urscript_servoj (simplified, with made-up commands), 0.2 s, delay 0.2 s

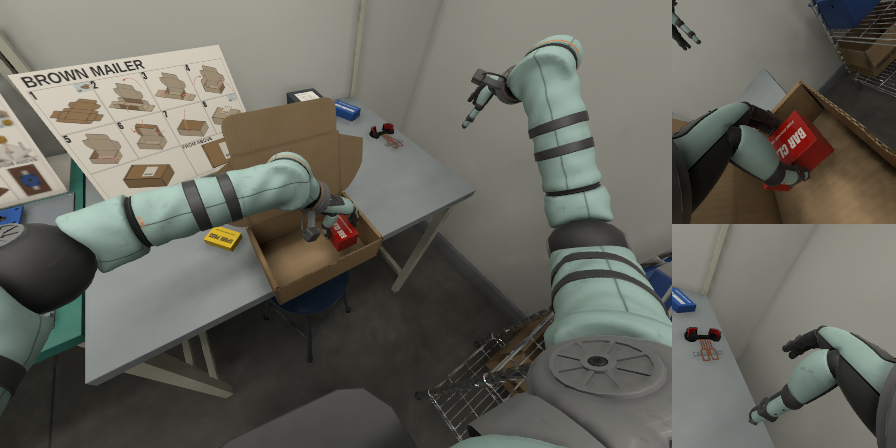R joints 40 65 14 88 65 -98 73, 590 -567 1037, 36 0 -93, 69 -68 26, 79, tips 13 -6 104, 18 85 105, 3 85 105. L joints 93 15 -74 77 97 -56 14, 471 -194 865, 0 -5 -100, -16 99 -5, 44, tips 13 -11 105, 18 -67 105, 3 -68 105. Torso joints 183. Base. Head -22 40. Camera 177 -35 1294, 56 -29 -77, -37 -93 7
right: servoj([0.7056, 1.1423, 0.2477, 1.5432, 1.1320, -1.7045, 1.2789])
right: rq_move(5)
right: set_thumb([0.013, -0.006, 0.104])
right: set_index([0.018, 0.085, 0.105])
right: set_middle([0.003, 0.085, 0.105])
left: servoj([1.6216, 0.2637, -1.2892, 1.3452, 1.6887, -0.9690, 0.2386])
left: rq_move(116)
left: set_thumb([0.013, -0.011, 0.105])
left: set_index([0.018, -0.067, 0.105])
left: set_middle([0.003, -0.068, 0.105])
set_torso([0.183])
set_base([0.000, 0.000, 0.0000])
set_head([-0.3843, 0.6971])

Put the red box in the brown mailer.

right: servoj([0.7042, 1.1416, 0.2481, 1.5428, 1.1313, -1.7026, 1.2777])
right: rq_move(6)
right: set_index([0.018, 0.085, 0.106])
left: servoj([1.5633, 0.2352, -1.3372, 1.3044, 1.6272, -0.8921, 0.1905])
left: rq_move(161)
left: set_thumb([0.014, -0.027, 0.102])
left: set_index([0.018, -0.057, 0.104])
left: set_middle([0.003, -0.062, 0.104])
set_base([0.000, 0.000, -0.0003])
